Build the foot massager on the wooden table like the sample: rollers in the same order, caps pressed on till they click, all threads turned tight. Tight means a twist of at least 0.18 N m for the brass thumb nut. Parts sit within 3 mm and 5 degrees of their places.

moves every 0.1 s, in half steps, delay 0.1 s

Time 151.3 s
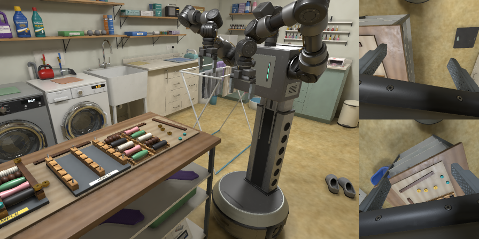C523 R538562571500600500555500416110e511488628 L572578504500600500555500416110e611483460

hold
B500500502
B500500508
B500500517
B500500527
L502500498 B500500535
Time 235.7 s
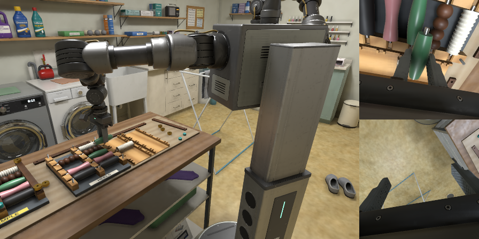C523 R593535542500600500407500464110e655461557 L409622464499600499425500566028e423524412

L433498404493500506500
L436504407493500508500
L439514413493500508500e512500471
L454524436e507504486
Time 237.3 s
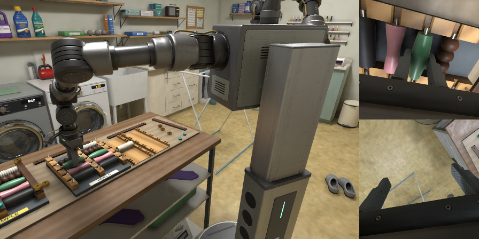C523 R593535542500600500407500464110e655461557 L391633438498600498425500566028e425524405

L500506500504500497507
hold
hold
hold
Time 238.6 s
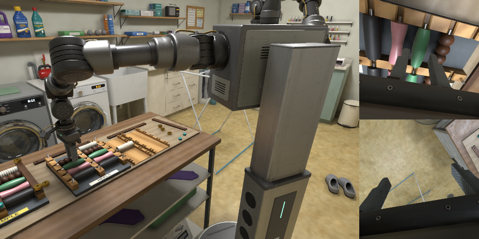C523 R593535542500600500407500464110e655461557 L392625439499600501425499566039e427522401

L576488578
L583496585
L585500584
L585500584
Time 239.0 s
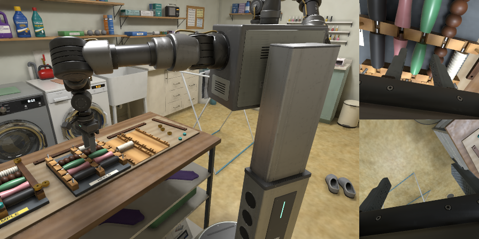C523 R593535542500600500407500464110e655461557 L409623456499600500425499566044e425523405

L585500582
L585502584
L582506581e480514582
L577512576e483510587
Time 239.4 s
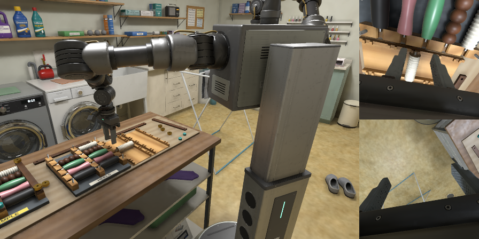C523 R593535542500600500407500464110e655461557 L426623472499600500425499566044e421526419

L555522556
L534530534
L515524513
hold
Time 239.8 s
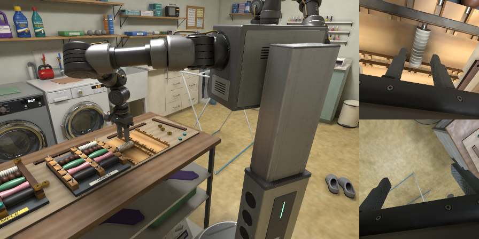C523 R593535542500600500407500464110e655461557 L434628481499600500425500566044e419528430

hold
hold
hold
L500516500
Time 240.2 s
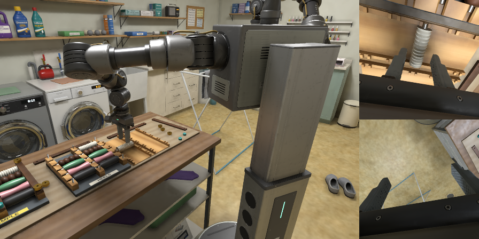C523 R593535542500600500407500464110e655461557 L434628481500600500425499566044e419528430

L498536500
L498548498
L498544500
L502532500
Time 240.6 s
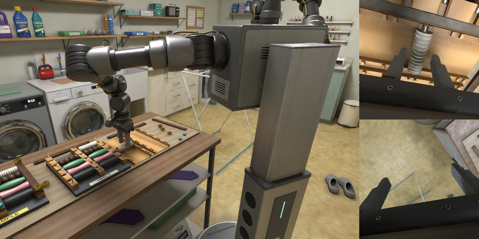C523 R593535542500600500407500464110e655461557 L433636481500600500425500566044e420531433

L502516500
L500504500
hold
hold
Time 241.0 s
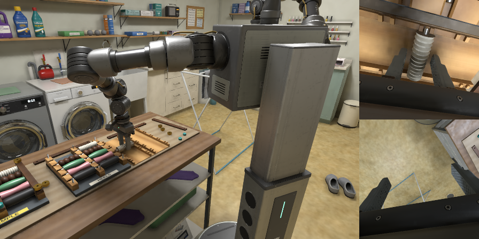C523 R593535542500600500407500464110e655461557 L434638481500600500425499566044e420532434

L500500500500500500460
L500500500500500500460
L500500500500500500460
L500500500500500500468
hold
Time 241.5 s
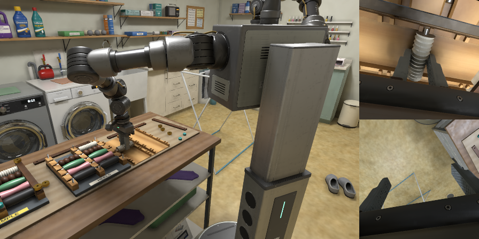C523 R593535542500600500407500464110e655461557 L433638481500600500425499566029e420532434

hold
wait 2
L500476500
L498452498
L482428492
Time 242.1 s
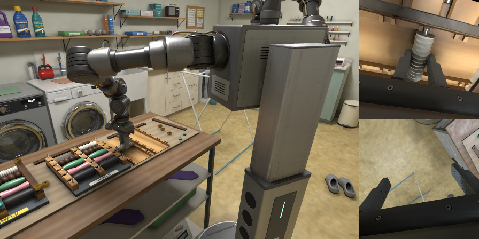C523 R593535542500600500407500464110e655461557 L433634481500600501425499566029e420530432

L461426480
L430442468
L409468458
L396488452
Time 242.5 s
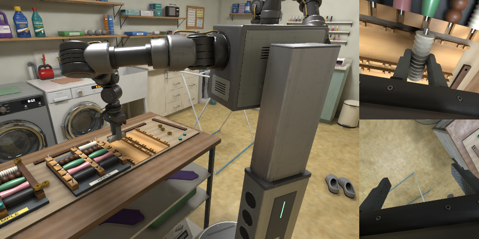C523 R594535542500600500407500464110e655461557 L421622475500600501425500566029e421525421

L392498451
L391500449496500503500
L392500451495500505500
L394498453493500508500
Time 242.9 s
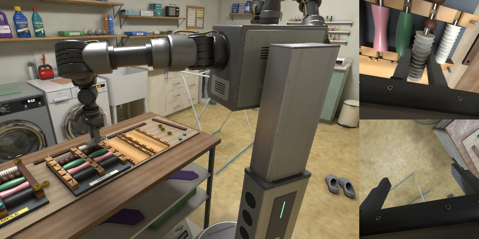C523 R593535542500600500407500464110e655461557 L400622465499600499425500566029e421525417

L394500453493500508500
L396506452493500508500
L405516456493500508500e491506537
L430526468
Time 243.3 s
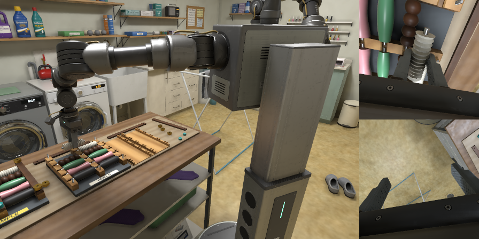C523 R593535542500600500407500464110e655461557 L381623457496600495425500566029e421525419

L458530484
L482522493
hold
hold
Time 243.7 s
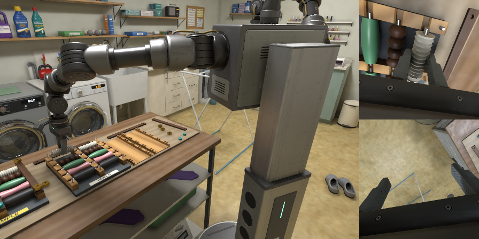C523 R593535542500600500407500464110e655461557 L373628453494600494425500566029e420528425

hold
L502512502
L503524504
L502530502505500495500
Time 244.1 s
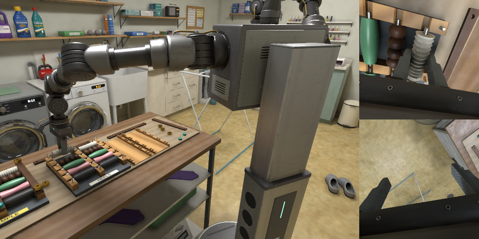C523 R593535542500600500407500464110e655461557 L374629453494600494425499566029e420528425

L500524500510500490500
L500518500510500490500
L500512500507500494510
L500506500504500499506
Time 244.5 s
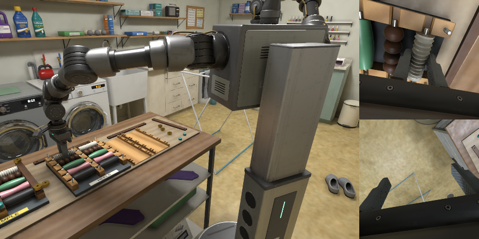C523 R593535542500600500407500464110e655461557 L374634453500600500425500566029e420531428

hold
hold
hold
hold
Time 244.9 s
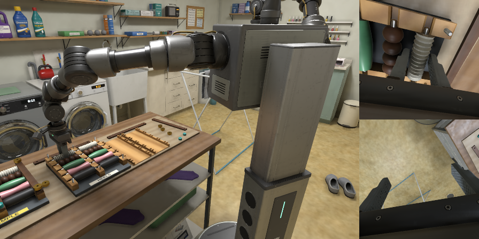C523 R593535542500600500407500464110e655461557 L374635453499600500425499566035e420531428

hold
L502476500
L502452502500504500497
L500446512500524500500
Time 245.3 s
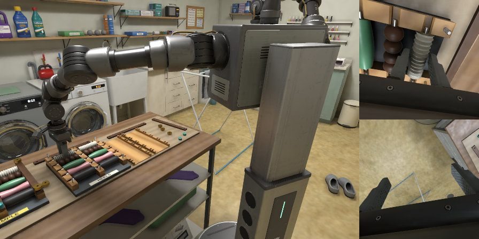C523 R593535542500600500407500464110e655461557 L374630453499600500426499567035e420529425

L501458526500548500500
L500474537500572500500
L500486537498584500500
L500492537498592500500
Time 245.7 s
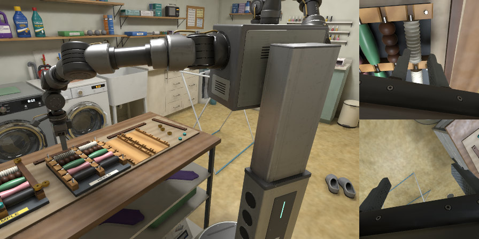C523 R593535542500600500407500464110e655461557 L374624459499600501461499592032e420527428

L501494536498594500500
L501496535500594500500e497488533
L501496536500594500500e495490536
L500498537500594500500e498492537
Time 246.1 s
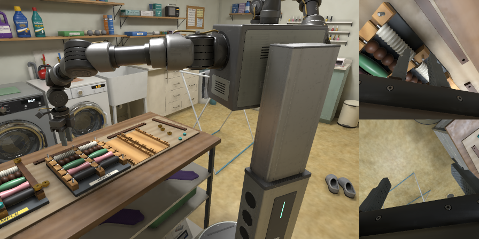C523 R593535542500600500407500464110e655461557 L374623467500600500524500597032e419525435

L500500537500594500500
L500500537500594500500
L499500535500594500500
L501500536500594500500e503504534
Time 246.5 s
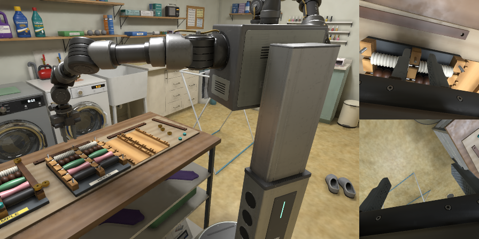C523 R593535542500600500407500464110e655461557 L374623474500600500578500562032e419525442

L501502535500594502500e500510531
L501506535500594502500e500510531
L501508535500594500500e502508538
L501514533498594500500e506510540
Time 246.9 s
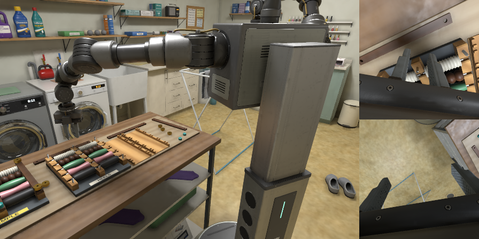C523 R593535542500600500407500464110e655460557 L374624480500600501599500510032e419526447

L501514533500592500500e508510537
L501522524500590500500e509510533
L499526515500584500500
L500518508500556500500
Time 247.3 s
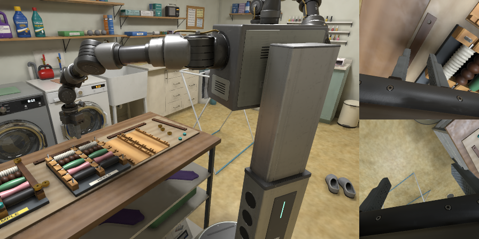C523 R593535542500600500407500464110e655461557 L374628486500600500583500444032e421528456

L500508502
hold
hold
hold
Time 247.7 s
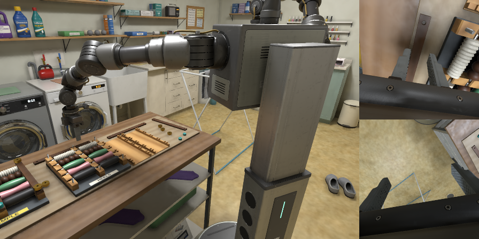C523 R593535542500600500407500464110e655461557 L374629486500600500577500436032e421529457

hold
L499506504500502500500
L497518507
L499544504
L500564502
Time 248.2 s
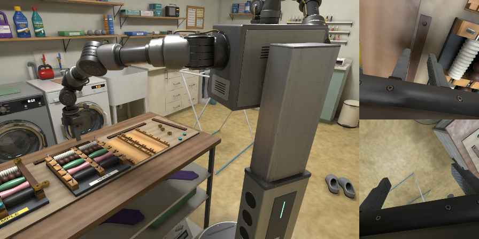C523 R593535542500600500407500464110e655461557 L373632487500600500576500435032e422532459

L500554500
L498528500
L500508500
hold
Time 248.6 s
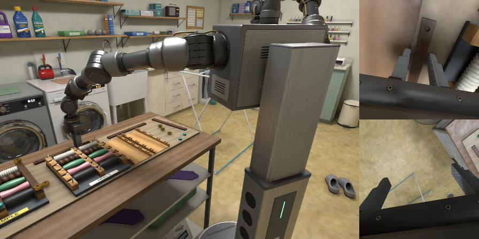C523 R593535542500600500407500464110e655461557 L373641487500600500576500435032e424539462

hold
hold
L498500500500500500468
hold
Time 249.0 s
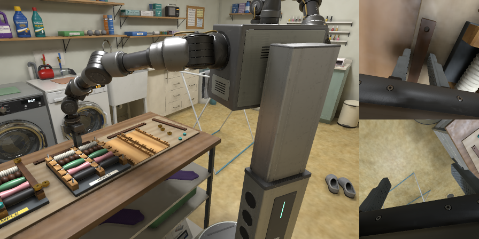C523 R593535542500600500407500464110e655461557 L373641487500600500576500435032e424539462

hold
hold
hold
hold
L502470500
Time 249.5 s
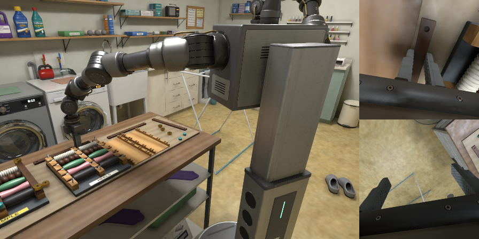C523 R593535542500600500407500464110e655461557 L373641487500600500576500435020e424539462

L502440498
L500416488500496500500
L499416474500490500500
L497434458500468500500
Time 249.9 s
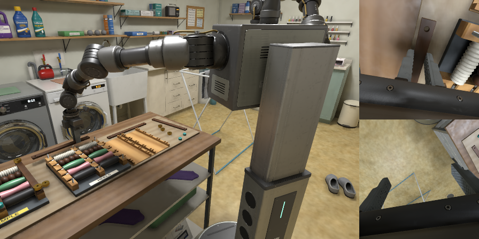C523 R593535542500600500407500464110e655461557 L373629486500600500577500436020e421527455

L496460444500444500500
L495482436500432498500
L494492432500428498500
L494496430500428500500
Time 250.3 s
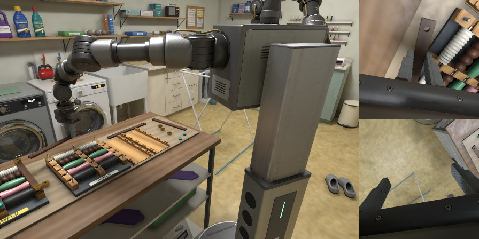C523 R593535542500600500407500464110e655461557 L372622475500600500595500469020e419524442

L494498430500430500500
L494498430500430500500
L494500432500430500500
L494500432500430500500
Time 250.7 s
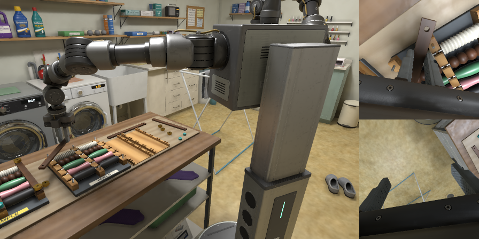C523 R593535542500600500407500464110e655461557 L371621461500600500598500518020e419525431

L494502432500430500500
L494502432500428500500
L494506434500432500500
L496512442500452500500
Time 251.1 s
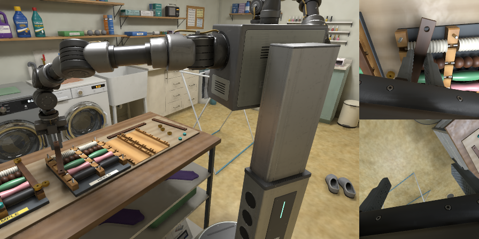C523 R593535542500600500407500464110e655461557 L370622447500600500578500563020e420525422

L497516456500476500500
L499512476498492500500
hold
hold
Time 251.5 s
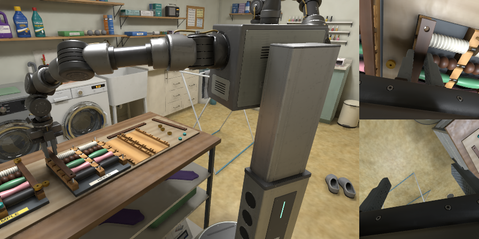C523 R593535542500600500407500464110e655461557 L369624439499600500566500575020e421526419

L500498500500500500500
hold
L498502500
L498506500
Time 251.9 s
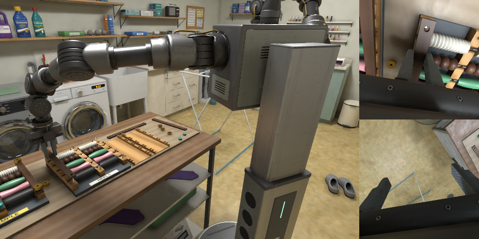C523 R593535542500600500407500464110e655461557 L369624439499600500566500575020e421526419

L496516501
L498532500
L498534500
L498532500
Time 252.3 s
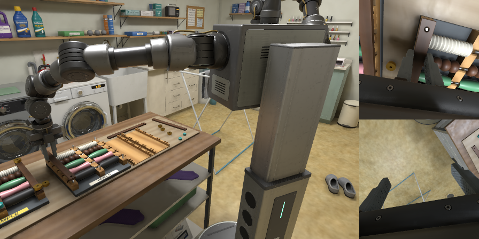C523 R594535542500600500407500464110e655461557 L369628439500600500566500575021e421528423

hold
L498504500
hold
hold
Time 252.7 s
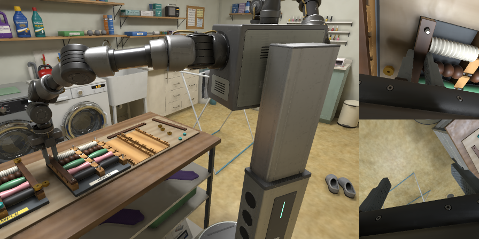C523 R593535542500600500407500464110e655461557 L369631439500600500566500575020e420529423

hold
L498500500502500500510
L498500500502500500508
hold
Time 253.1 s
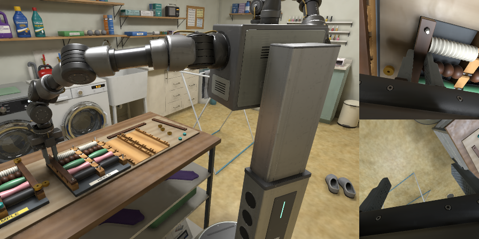C523 R593535542500600500407500464110e655461557 L369631439500600500566500575020e420529423

hold
hold
hold
L502478500
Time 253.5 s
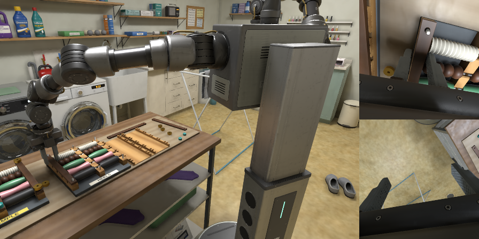C523 R593535542500600500407500464110e655461557 L368631439500600501566500575028e420529423

L503458505500498500504
L519458535500486500500
L538472566500472500500
L552486593500458500500
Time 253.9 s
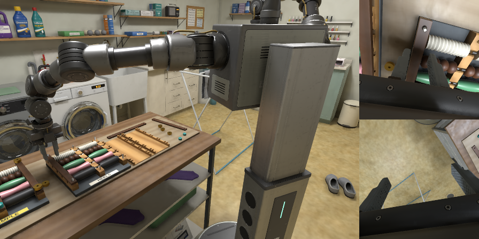C523 R593535541500600500407500464110e655461557 L371625443500600501562500579032e421526420

L556494601500450500500
L557500605500444498500
L558500602500444498500
L558500602500444498500
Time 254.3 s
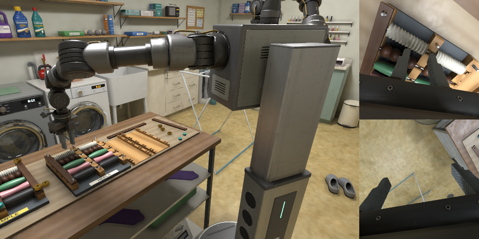C523 R593535542500600500407500464110e655461557 L381623463500600500531500595032e420526426

L558498600500444500500
L556498603500444500500
L556500603500444500500e498502570
L556502603500444500500e501502575
